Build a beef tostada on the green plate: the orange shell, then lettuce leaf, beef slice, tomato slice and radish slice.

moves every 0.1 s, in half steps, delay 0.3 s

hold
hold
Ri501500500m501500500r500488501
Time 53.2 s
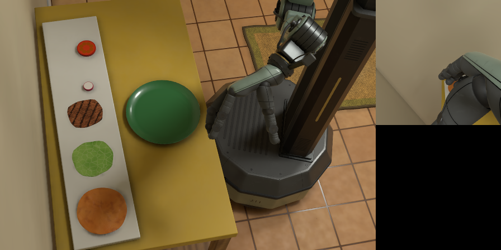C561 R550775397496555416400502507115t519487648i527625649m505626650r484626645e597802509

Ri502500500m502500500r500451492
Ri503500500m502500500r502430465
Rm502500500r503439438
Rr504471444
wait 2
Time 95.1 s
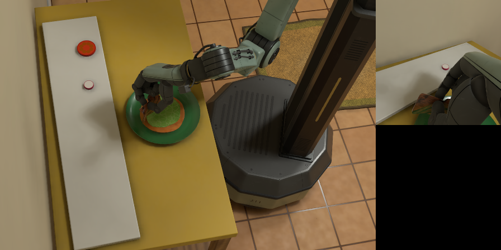C561 R500830445470588465424500565000t522542629i525562631m508554576r487551567e581836504

R555514498
R526528509
R498540521502498499500
R476546529
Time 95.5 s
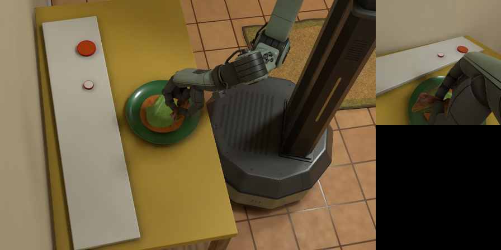C561 R517830443471589465423500564000t522542629i525562631m508554576r487551567e587838505

R467544530
R463544531
R462544529
R462542529
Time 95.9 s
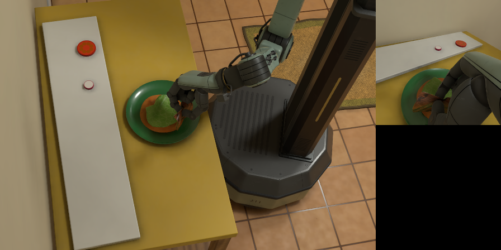C561 R518838447472589465423500563000t522542629i525562631m508554576r487551567e590840513

R465538530
R473528524
R481516515
R491508509
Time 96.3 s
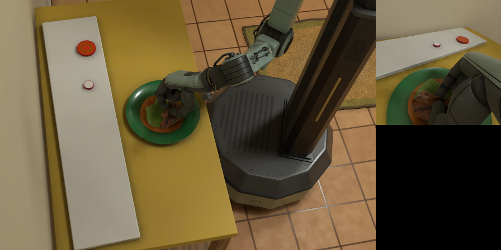C561 R508849454472590465423501563000t522542629i525562631m508554576r487551567e591842521

hold
R500500500
hold
hold
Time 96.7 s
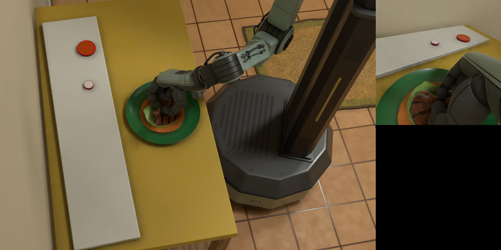C561 R505852457472589465423501563000t522542629i525562631m508554576r487551567e592843523

hold
Rt501507497
R500498500t500503498i500500498m500500502r500499503
Rt500497499i499509499m500499508r500499506
Rt500493500i498515500m500497510r500496509
Rt500491501i498515501m499499510r500497508
Rt500494500i499508500r500499506
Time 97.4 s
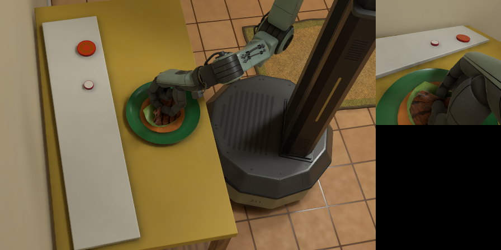C561 R505852457472589465423500563000t522542628i525565630m509553579r487550570e592843523

Ri500502500m500501504r500501504
Rr500501502
Rm500500501
R500496500
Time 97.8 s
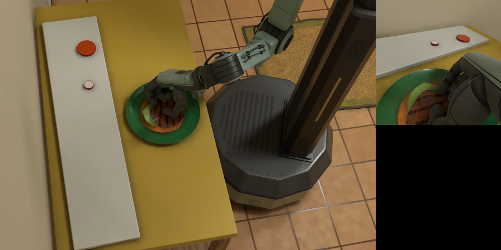C561 R505852457472589465423500563012t522534629i523578630m508552588r487548578e592843523

R500492500
R500490500
R500488500
R500484500
R500484500
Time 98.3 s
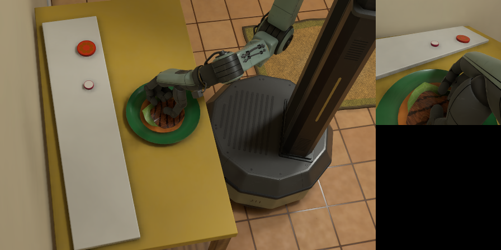C561 R505851457472589465423500563012t522534628i523578631m508552590r487548580e591842523

R500490500
hold
hold
R498498501i499501500
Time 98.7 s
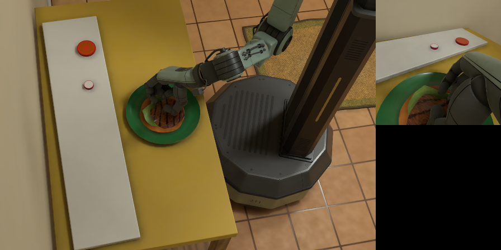C561 R505848457472589465423500563012t522534628i523578631m508552590r487548580e590842521

R498488501t500496501i499504500
R497476502t500492502i499508500
R486468515502502499500t500490501i499510500
R471466528502504496500t499489504i498511504
R450472547504506495500t496489509i498510509
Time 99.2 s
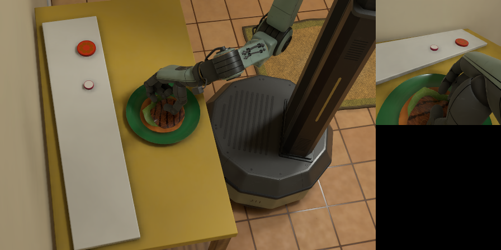C561 R505847457472589465423500563013t522533628i523579631m508552590r487548580e590842521

R433480564505508494500t497492510i498508510
R424490570507510493500t497496507
R421496572510512493500t498500502
R423500571511512492500t499500501
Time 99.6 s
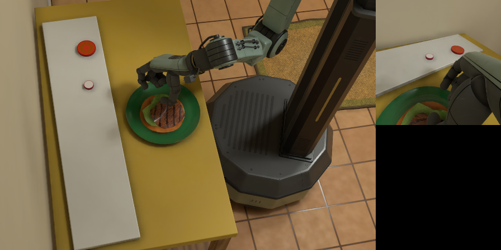C561 R498840464473591467424501565033t521520634i521593635m508552590r487548580e585841518

R422500574511512492500t502499500
R422502574511512492500
R421502572509512491500
R421502572510512493500
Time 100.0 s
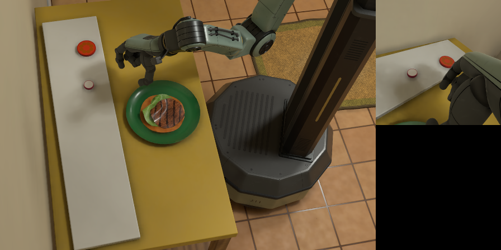C561 R479839482478595476431502572039t518516640i520597642m508552590r487548580e571837516

R423500571510512493500
R433500564507508495500
R443500555504506499500
R459502539503504500500
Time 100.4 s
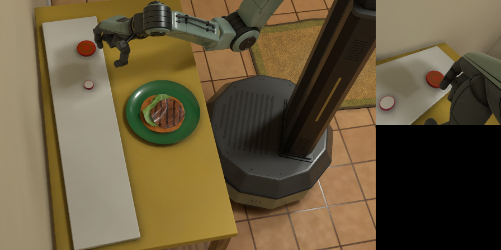C561 R464840496482597484436501577040t520515640i520597642m508552590r487548580e561833517

R473500524
R488500511
hold
hold
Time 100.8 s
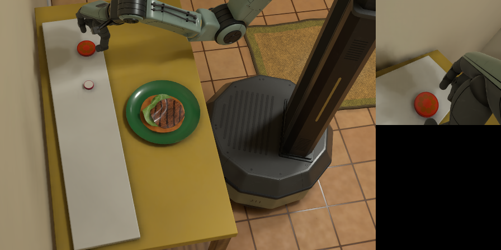C561 R451840509484598488440501580040t520515640i520597642m508552590r487548580e551828519

R500500500
R499504498
R496516498502500499500
R494530495
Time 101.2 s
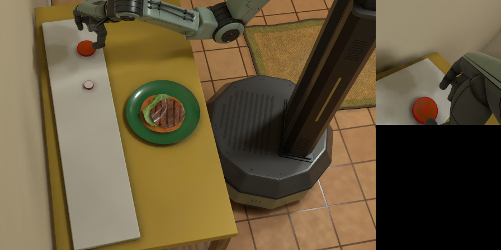C561 R450840510484598488440500580040t520515640i520597642m508552590r487548580e551828520

R491540494
R492544496
R496536498
R499524498
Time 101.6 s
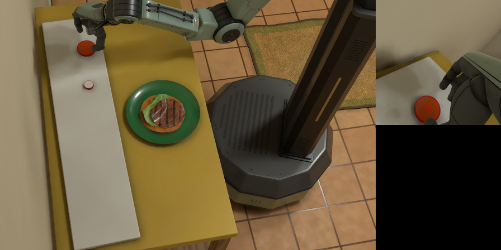C561 R449843510484598489440500580040t520515640i520597642m508552590r487548580e551828520

R500514500
R500512500t500502497i500498497
R500520500t501506491i501495491
R498528501t502509489i502492489
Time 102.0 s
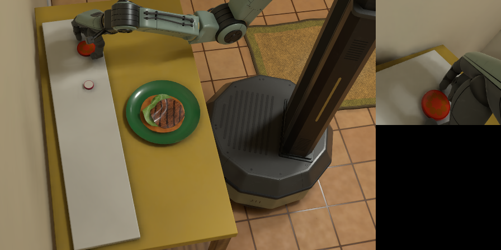C561 R448851509484598489440500580040t520515640i520597642m508552590r487549580e553829520

R498526501503500500500t502505492i502496492
R500516503t501504497i501495497
Rt499498502i501494499
R501510502t499500502i500497499
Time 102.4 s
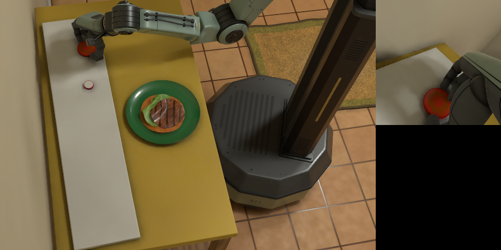C561 R448854509484598488440500580030t522522630i521591632m508552590r487549580e554830521

Rt499503502i501495499m500500497r500500497
Rt499507499i501493498m500500496r500500496
hold
Ri501493498m500500496r500500497
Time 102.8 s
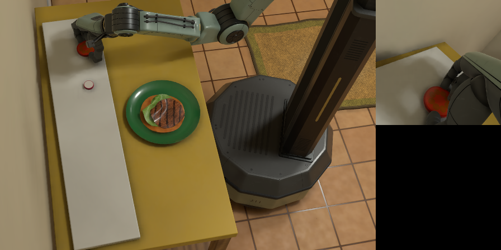C561 R447854509484598489440499580029t523523629i522589631m508552590r487549580e554830521

R500508503t500507498i501493498m500500496r500500497
R500506503m500500496r500500497
R501502502m500500496r500501497
R500500500i501493499m500500496r500501497
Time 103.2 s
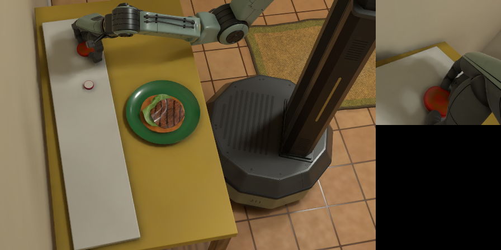C561 R448855509484598489440499580027t523524629i522588630m508552585r487549576e554830521

R500496500r500501497
R500490500t500506499m500500497r500501497
R500486500t500506499i501493498m500501497r500501497
R500484500t500506499i501493498r500501498
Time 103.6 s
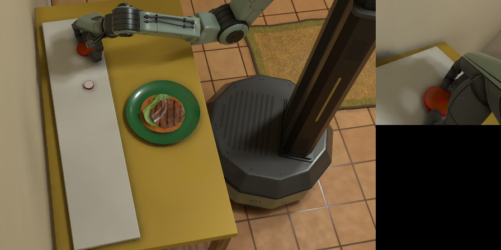C561 R448855509484598489440499580025t523526628i522587630m508552580r487549572e554830521

R500482500t500506499m500501499r500501498
R500478500t499503500i500497500
R500474500t500501500i500499501m500500502r500500501
R500476500t500501500m500500503r500499503
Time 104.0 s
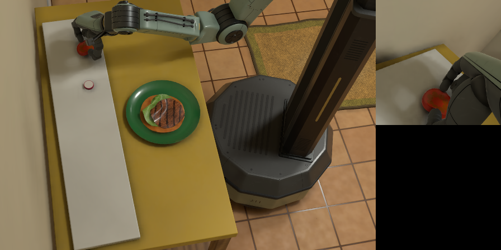C561 R448852509484598489440499580022t523527628i523583629m508553576r487551568e553830520

R500486500i500498500m500499504r500499504
Rm500499504r500499504
Rm500499504r500499504
Rm500500504r500499503
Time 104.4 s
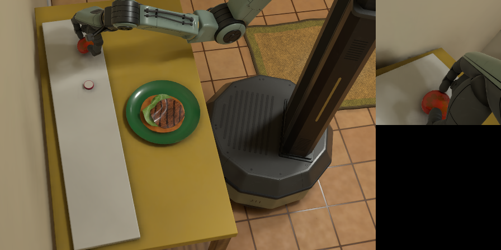C561 R448847509484598489440499580021t523529629i523583631m508553578r487551568e552829520

Rm500500503r500499503
Ri500499500m500500503r500500503
R500498500
R502488499m500500502r500500502
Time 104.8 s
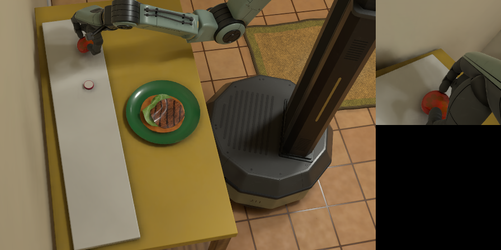C561 R448846509484598489440499580019t523529629i523582631m508552583r487549573e551829520

R508476494m500500502
R522474480500496500500
R541476464500492500500r500500501
R558482450500486500500m500500501
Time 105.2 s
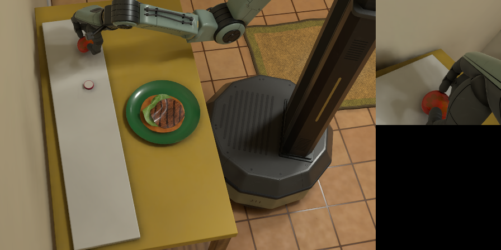C561 R448845509484598489440499580019t523529629i523583631m508552586r487549576e551828519

R571490441500482500500
R575496436499480498500
R576500434499478498500
R576500434499476498500
